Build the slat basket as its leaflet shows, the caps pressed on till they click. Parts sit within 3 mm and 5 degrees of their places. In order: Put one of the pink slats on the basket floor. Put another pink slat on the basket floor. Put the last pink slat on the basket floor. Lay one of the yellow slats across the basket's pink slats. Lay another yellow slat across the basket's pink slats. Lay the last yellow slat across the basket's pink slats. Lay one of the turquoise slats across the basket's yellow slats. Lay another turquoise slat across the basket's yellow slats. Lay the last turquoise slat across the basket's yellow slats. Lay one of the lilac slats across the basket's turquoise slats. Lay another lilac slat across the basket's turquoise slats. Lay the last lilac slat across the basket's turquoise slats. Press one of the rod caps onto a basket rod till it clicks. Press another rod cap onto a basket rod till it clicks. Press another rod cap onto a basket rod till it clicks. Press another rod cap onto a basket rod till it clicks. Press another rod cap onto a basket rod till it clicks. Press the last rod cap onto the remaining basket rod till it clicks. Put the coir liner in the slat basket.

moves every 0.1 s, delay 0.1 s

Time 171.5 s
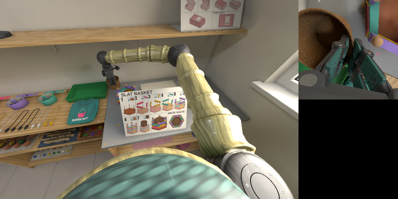C547 R421628421496599513537513408011e539554385 E480547

R499490472502481499500
R498489473502481500500
R499485476502481499500
R502479481502482499500e509489498
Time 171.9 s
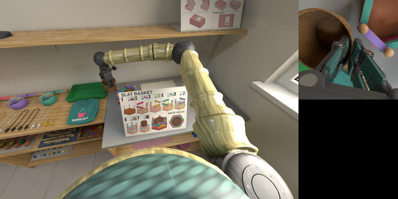C547 R420623409493599515561516423011e543550385 E480547

R505474486502482499500e512489498
R509472491503481498500e515489498
R517475494503481498500
R526482495502481498500
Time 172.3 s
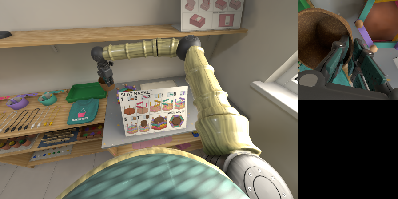C547 R425612405490598517581518443011e550545384 E480547

R533491497502481498500
R536498500502482498500e538503498
R536501501503482498500e539505497
R535502501503481498500e538503495
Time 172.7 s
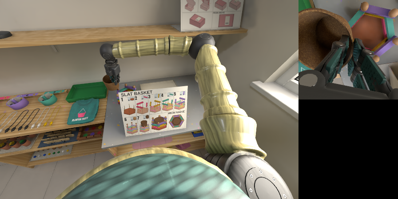C547 R439610404488598519593517469011e566545382 E480547

R535501500503481497500e536502494
R535500501503482497500e535502493
R533501501503482497500e533503493
R531501501502482496500e530504493
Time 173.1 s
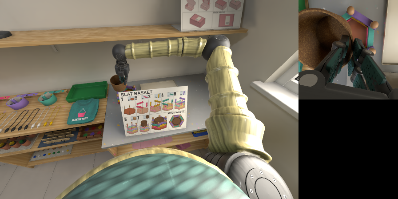C547 R455610405486597520599514497011e582545380 E480547

R524500502502482496500e524503494
R518500503503483496500e518502495
R509500502502489498500
hold
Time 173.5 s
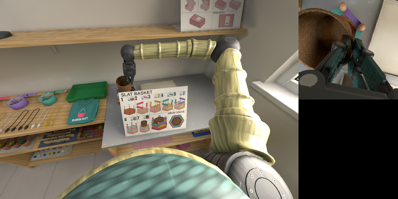C547 R463611406486597520597510520011e590547377 E480547

hold
hold
hold
R498512504495501498500
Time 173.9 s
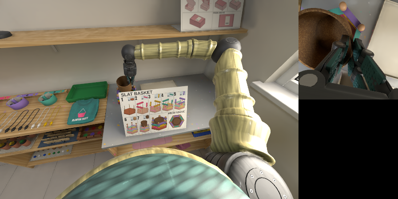C547 R463611406486597520597510520011e590547377 E480547

R496526508490502497500
R495537511487502496500e484521509
R497541510486501497500e485527509
R499541506490500498500e488524507
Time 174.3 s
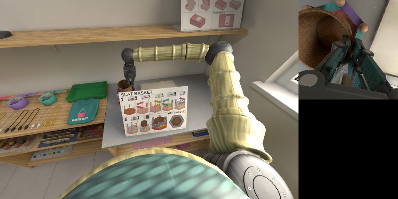C547 R461625410491600503598508517011e583554381 E480547

R500536502e494518504
R500528500e499514502
R500520499500500501500
R500510500
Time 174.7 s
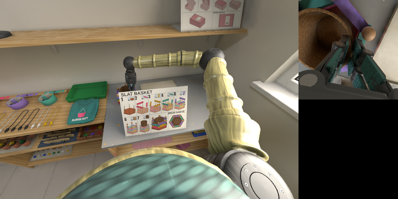C547 R461638411492600499598508517011e581561382 E480547

hold
R499500500500500500497
hold
hold
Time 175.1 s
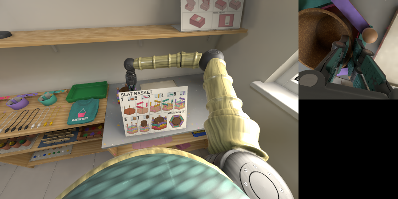C547 R461638411492600499598508517010e581561382 E480547

hold
hold
R500500499500500500509
hold
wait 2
